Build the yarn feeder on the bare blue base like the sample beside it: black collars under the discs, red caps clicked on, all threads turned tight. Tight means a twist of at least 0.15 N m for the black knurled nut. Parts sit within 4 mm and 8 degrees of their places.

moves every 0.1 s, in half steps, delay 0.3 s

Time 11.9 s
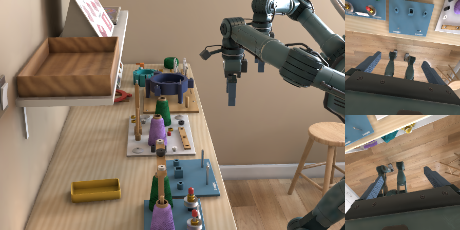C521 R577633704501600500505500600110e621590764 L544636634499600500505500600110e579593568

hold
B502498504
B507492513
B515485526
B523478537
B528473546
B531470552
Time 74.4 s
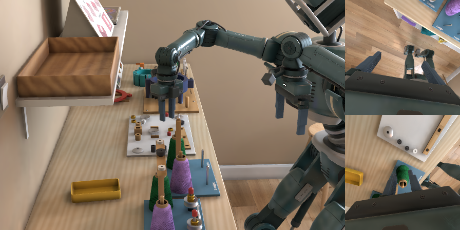C521 R495670671500600499572500569031e531610739 L578636579499600500472500596110e633608535

R495568522500486500500
R498548512500494500500e499516502
R498528504
R500512500
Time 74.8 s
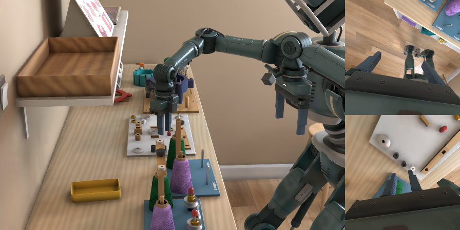C521 R492690684500600500556500583031e532619746 L578636579499600500472500596110e633608535

R501504498
hold
hold
R500500500
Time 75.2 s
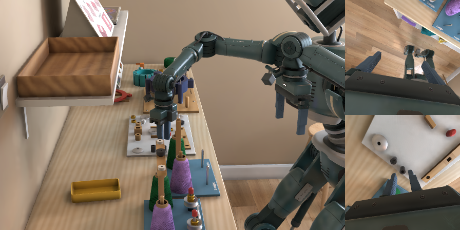C521 R492697685500600500554500584031e532622747 L578636579499600500472500596110e633608535

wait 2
R500522500
R500542500
R500546500
R500536500
R500522500
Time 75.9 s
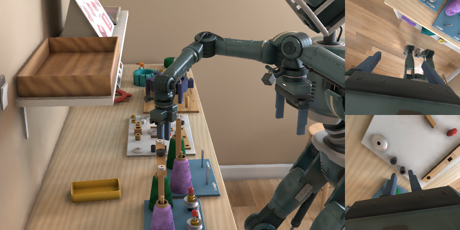C521 R492699685500600499554500584031e531623746 L578636579499600500472500596110e633608535

R500508500
hold
R500498500500500500478
hold
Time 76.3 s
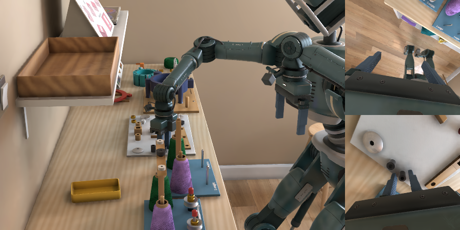C521 R492706685500600500554500584031e531626745 L578636579499600500472500596110e633608535

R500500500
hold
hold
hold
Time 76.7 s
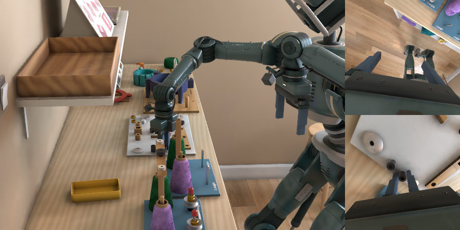C521 R492706685500600500554500584019e531626745 L578636579499600500472500596110e633608535

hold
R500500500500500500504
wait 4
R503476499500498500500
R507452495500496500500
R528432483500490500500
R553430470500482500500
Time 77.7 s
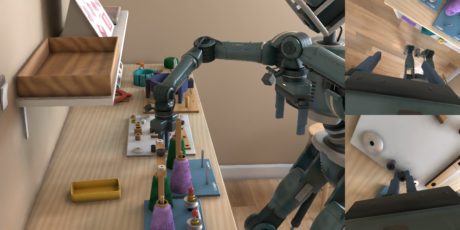C521 R492706685500600500554500584016e531626745 L578636579499600500472500596110e633608535

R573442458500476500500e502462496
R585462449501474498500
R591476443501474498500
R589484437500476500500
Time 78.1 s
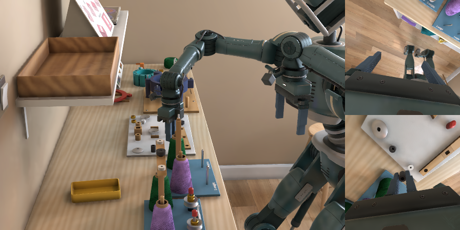C521 R500692681500600499546501589017e532620747 L578636579499600500472500596110e633608535

R582486431500476500500
R571484421500474500500
R555482409501474498500
R539480400501474498500
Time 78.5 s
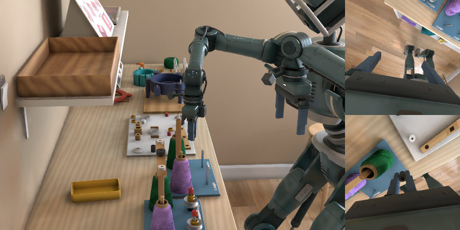C521 R519687668500600500528500596016e531615742 L578636579499600500472500596110e633608535

R519480396500476500500e497490402
R502480394497476501500e503494399
R491484397498476499500e509500405
R490496406498480499500
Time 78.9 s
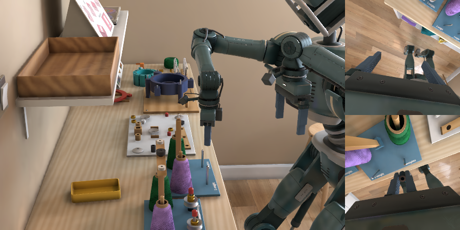C521 R530683648500600501509499600016e528614725 L578636579499600500472500596110e633608535

R492510436499488502500
R495522468
R497520489
R499512497
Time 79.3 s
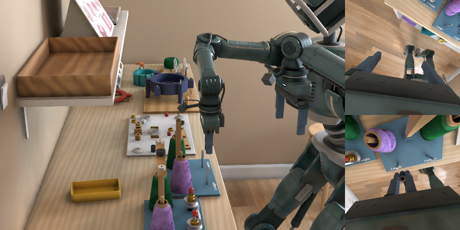C521 R529681629501600500495500600016e530614704 L578636579499600500472500596110e633608535

hold
hold
hold
hold
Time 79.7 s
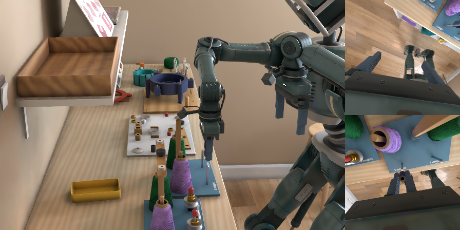C521 R528684625500600500493500600016e531616699 L578636579499600500472500596110e633608535

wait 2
R498510499
R496520500
R496524498
R498522499
R500520500
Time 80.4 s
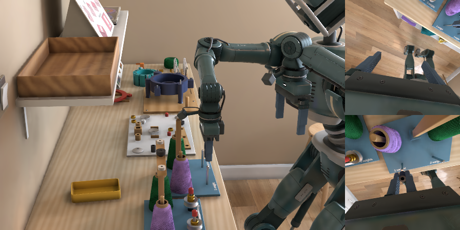C521 R528686625500600500493500600016e530617699 L578636579499600500472500596110e633608535

R499518502
R500512500
hold
hold
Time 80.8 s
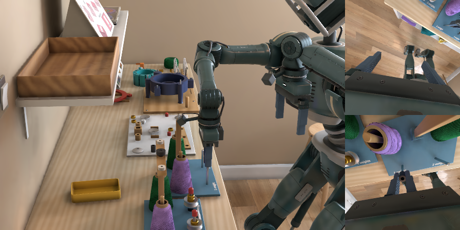C521 R528690625500600500493500600016e530619699 L578636579499600500472500596110e633608535

hold
R500518500
R498538499
R498554499
R500558500
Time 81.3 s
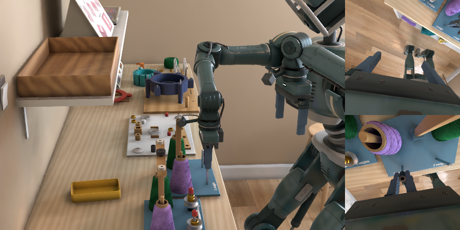C521 R528691625500600500493500600016e530620699 L578636579499600500472500596110e633608535

R500548500
R500534500
R500518500
R500508500500498500513
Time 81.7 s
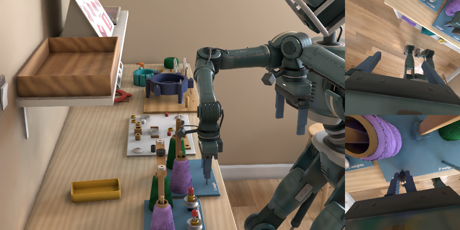C521 R528700625500600500493500600016e531626697 L578636579499600500472500596110e633608535

hold
R500502500500500500500
hold
R500496500
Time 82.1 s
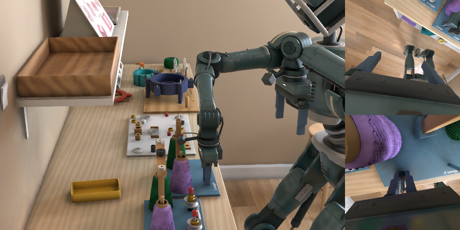C521 R528706625500600500492500600017e531628697 L578636579499600500472500596110e633608535

R500476500
R500450500
R501420503
R503402511500502500500
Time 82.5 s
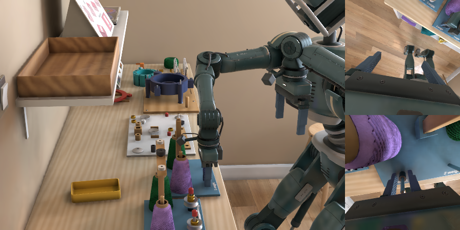C521 R528706625500600500492500600029e531629697 L578636579499600500472500596110e633608535

R506396526500506500500
R511402543501510498526
R512410557501512498500
R509418567500514500500e500446571
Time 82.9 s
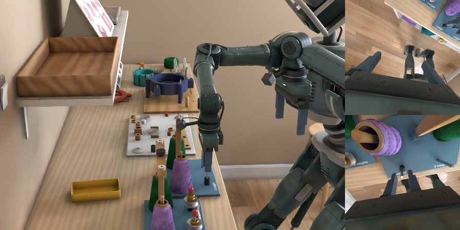C521 R528691625500600500493500600029e530620700 L578636579499600500472500596110e633608535

R490434577500514500500
R466452582501512498500
R443476583501512498500
R427494578501512498500
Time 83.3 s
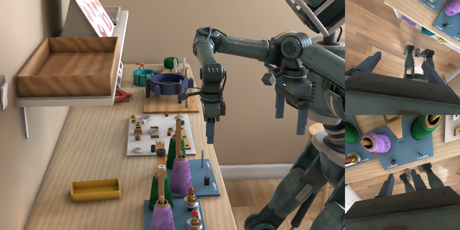C521 R530671637500600499501501600050e529608712 L578636579499600500472500596110e633608535

R416508573501514498500
R412516568500514500500
R411522563502512501500
R412526561502512501500e502512522
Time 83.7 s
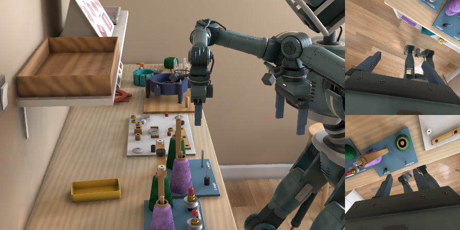C521 R519664654500600499510501599055e530606729 L578636579499600500472500596110e633608535

R411532558502514501500
R410534555499514502500
R414540553500512500500
R416548552500512500500
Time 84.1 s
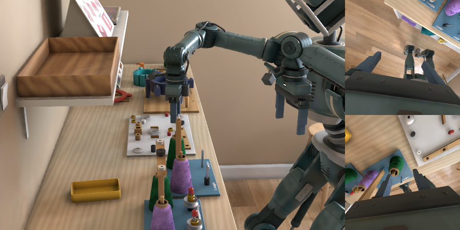C521 R502668666501600500519500598055e530610737 L578636579499600500472500596110e633608535

R424560547500512500500
R430570544501512503500
R445580534501512503500
R460582523499510502500
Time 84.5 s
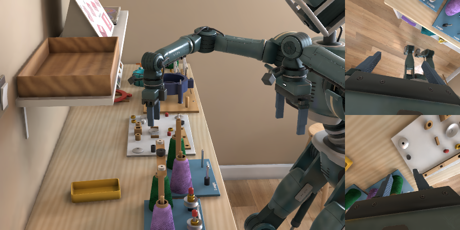C521 R481677679501600500529500596055e529616737 L578636579499600500472500596110e633608535

R478568511500506500500
R492548502
R498528499
R500512500
